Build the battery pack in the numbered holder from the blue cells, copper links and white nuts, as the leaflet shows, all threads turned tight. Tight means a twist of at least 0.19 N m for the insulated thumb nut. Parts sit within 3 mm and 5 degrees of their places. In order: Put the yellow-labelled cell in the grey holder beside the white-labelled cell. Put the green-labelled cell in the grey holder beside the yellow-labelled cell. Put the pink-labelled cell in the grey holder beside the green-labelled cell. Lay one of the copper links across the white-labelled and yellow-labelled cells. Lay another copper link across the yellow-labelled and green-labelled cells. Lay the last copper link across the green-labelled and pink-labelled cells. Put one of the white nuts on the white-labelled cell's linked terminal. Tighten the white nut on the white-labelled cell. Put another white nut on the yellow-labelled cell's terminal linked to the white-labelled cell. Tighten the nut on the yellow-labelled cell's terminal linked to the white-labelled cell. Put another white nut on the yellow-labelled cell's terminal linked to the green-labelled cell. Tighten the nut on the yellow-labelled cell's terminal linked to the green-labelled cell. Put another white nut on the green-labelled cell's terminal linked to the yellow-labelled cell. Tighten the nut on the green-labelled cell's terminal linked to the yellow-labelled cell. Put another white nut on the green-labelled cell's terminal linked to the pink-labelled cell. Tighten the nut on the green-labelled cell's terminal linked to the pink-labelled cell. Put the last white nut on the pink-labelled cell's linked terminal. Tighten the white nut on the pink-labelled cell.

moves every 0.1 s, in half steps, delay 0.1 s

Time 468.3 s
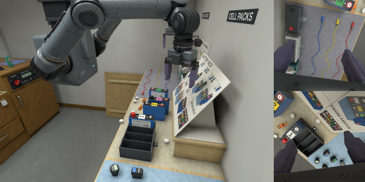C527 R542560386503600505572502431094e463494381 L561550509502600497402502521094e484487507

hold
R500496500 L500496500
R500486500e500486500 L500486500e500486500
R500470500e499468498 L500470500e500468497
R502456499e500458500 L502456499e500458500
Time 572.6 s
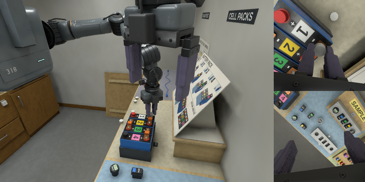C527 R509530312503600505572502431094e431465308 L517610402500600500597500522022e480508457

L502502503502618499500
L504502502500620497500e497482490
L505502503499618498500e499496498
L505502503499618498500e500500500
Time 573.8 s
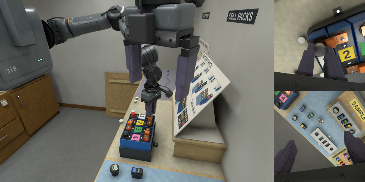C527 R509530312503600505572502431094e431464308 L517610403500600501416500446022e479501454

L505502496497618500500e502506499
L505502496497620500500e501504502
L503502495497620500510e500500500
L502502496500618500508
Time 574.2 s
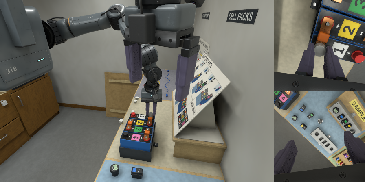C527 R509530312503600505572502431094e431464308 L517610403500600500402500522022e479501454

L502502496500614500500
L500502497499578498500
L500502497497532500500
L502500499500506500500
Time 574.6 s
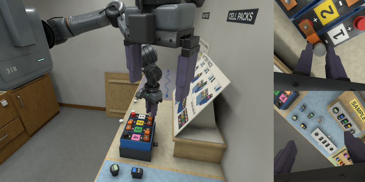C527 R509530312503600505572502431094e431464308 L517610402500600500445500584030e478498451

hold
hold
hold
L499500498500450500500e507526518
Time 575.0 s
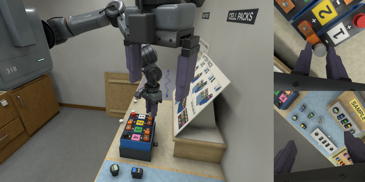C527 R509530312503600505572502431094e431464308 L517610402500600500448500585030e478498451

L499500498500400500500e511546532
L500500503500384500500
L501500502500382500500
L500502500500382500500
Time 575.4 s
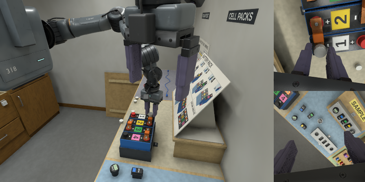C527 R509530312503600505572502431094e431464308 L517610402500600500409500542030e480505456

L500502500500382500500
L500500500500382500500e502522509
L500500500500382500500
L500500500500382500500
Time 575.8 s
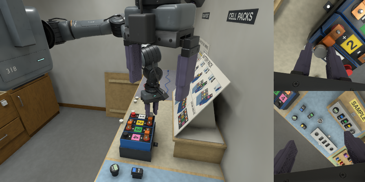C527 R509530312503600505572502431094e431464308 L517610402500600500411500455030e480511459

L499500498500382500500e502518509
L500500500500382500500e499504498
L500500500500382500500e500498500
L502500499500382500500e500500500
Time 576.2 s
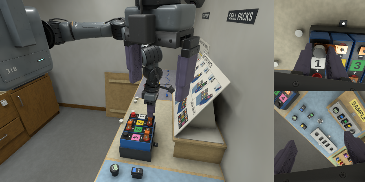C527 R509530312503600505572502431094e431464308 L517610402500600500479500402030e480514460

L498502501500382500500e499502498
L500498500500380500500e499500498
L502498499500380500500e499498496
L498502501500382500500e499500498
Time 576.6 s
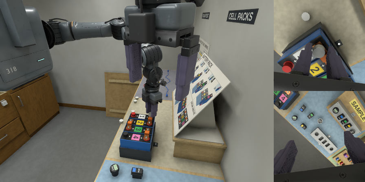C527 R509530312503600505572501431094e431464308 L518610402500600500572500431030e480514460

Re500500503 L500500500500382500500e500500500
L500502500500382500500e499504498
L497500500500382500500e499498498
L502498499500382500500e501502502
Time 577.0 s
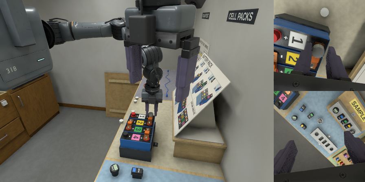C527 R509530312503600505572502431094e431465308 L517611402500600500600500501030e480515460

L500500500500382500500e500502500
L500500500500380500500e500502500
L500500500500382500487e500500500
L500502500498382501500
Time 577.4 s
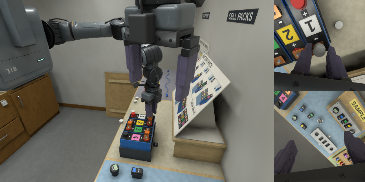C527 R509530312503600505572502431094e431464308 L517610402500600500561500579030e480515460

L500500500498398501500
L500500500500480500500e500500500
L500500500500570500500
L500500500500612500500
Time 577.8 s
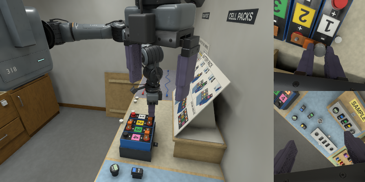C527 R509530312503600505572502431094e431464308 L517610402500600500508500600023e480517460

L500500500500618500500e499472493
L500500500500618500493
L501500502502618499500
L501500502502618499500e497468487
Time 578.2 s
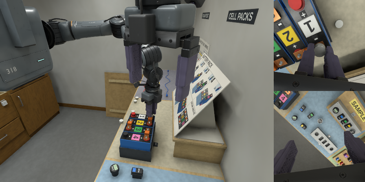C527 R509530312503600505572502431094e431465308 L517611402499600500581501559022e480511458

L502500503499618498500
L502500503499618498500e496468485
L504500502500618497500
L504500502500618497500e497482487
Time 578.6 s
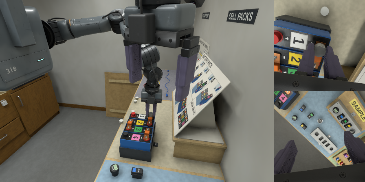C527 R509530312503600505572502431094e431464308 L517611402499600499596501473022e480505456

L504500502500618497500e499494496
L506500501500618497500e500500500
L506500501499618498500e500500500
L506500501499618498500e500500503
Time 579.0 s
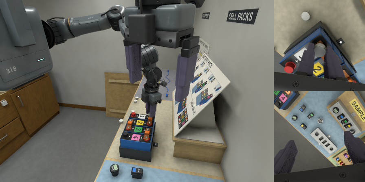C527 R509530312503600505572502431094e431464308 L517611402499600500540501408022e479502454

L507500499499618498500e500502503
L507500499499620498500e500500500
L506500498498620497500e500496503
L506500498498618497500e501502504
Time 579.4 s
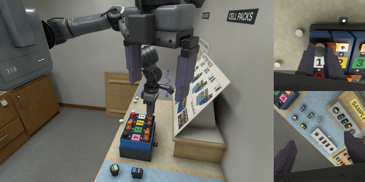C527 R509530312503600505572502431094e431464308 L517611403499600501453500412022e479502454

L506500498497618500500e501504504
L505500496497618500500e500500500
L505500496499618498500e500500500
L505500496499618498500e500500500
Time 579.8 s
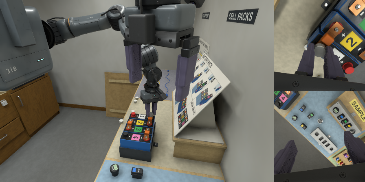C527 R509530312503600505572502431094e431464308 L517611403500600500402500482022e479502454

L503500495499618498510e499494496
L502500496499620498508
L502500496498610501500
L500500497500568500500
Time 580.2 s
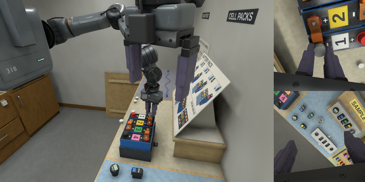C527 R509530312503600505572502431094e431464308 L517611403500600500425500566022e479500453

L500500497499524498500
hold
L500498500500500500500
hold
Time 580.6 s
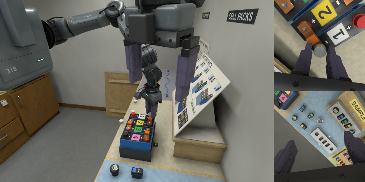C527 R509530312503600505572502431094e431464308 L517611402500600500448500585030e478498451

hold
hold
L502502499500450500500e507526518
L502502499500400500500
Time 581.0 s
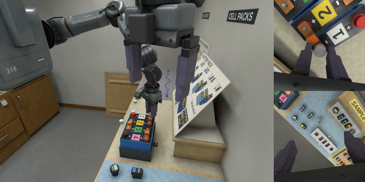C527 R509530312503600505572502431094e431464308 L517610402500600500444500583030e478497451

L500500503500382500500
L500498500500382500500
L500500500500382500500
L500502500500382500500
